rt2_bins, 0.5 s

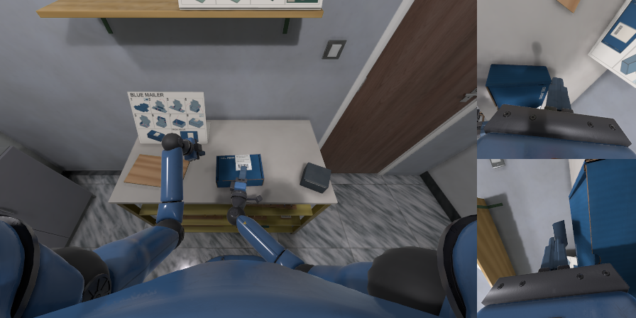R 534 -25 925, 99 -16 0, 0 0 -100, 0. L 618 184 940, 42 -29 -86, 91 18 38, 0. Base. Head 0 55. Camera 102 0 1628, 57 0 -82, 0 -100 0

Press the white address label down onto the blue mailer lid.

0 129 128 123 128 128 125 255 127 108 127 130 130 128 255 128 128 128 128 128
